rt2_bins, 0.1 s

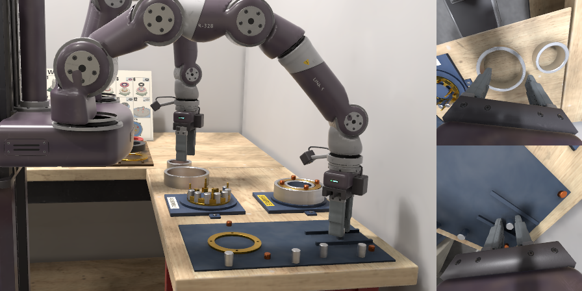R 561 -244 28, 1 0 -100, 71 71 0, 27. L 309 236 80, 0 0 -100, 41 91 0, 73. Base. Camera 108 -1194 390, 20 96 -19, 98 -19 4

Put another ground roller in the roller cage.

0 128 128 128 128 128 128 229 128 128 128 128 128 128 56 128 128 128
